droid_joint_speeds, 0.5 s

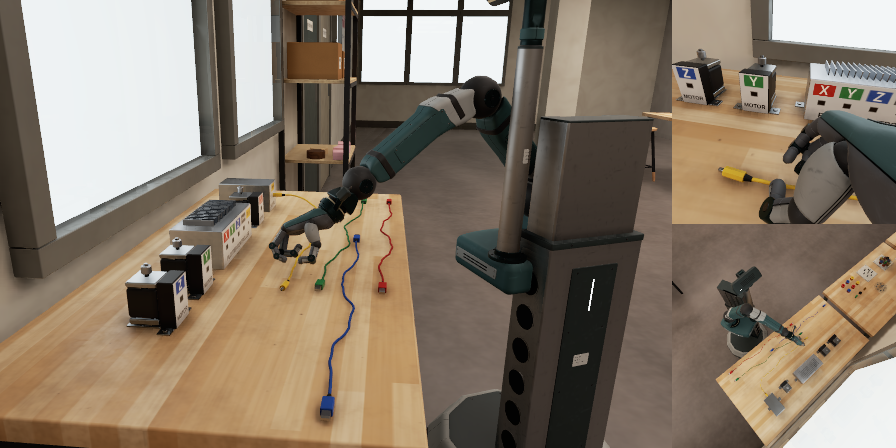R joints -94 34 93 4 51, -27 694 29, -49 33 -81, 56 83 -1, 13, tips 18 27 106, 18 67 108, 6 43 74. Torso joints 476. Base. Camera -1046 938 439, 91 -30 -29, -32 -95 1

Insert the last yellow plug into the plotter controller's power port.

[-0.07, 0.14, -0.17, 0.03, -0.01, 0.89, 0.000, 0.002, 0.000, 0.000, -0.002, -0.002, 0.000, 0.000, 0.000, 0.000, 0.000, 0.000, 0.000]
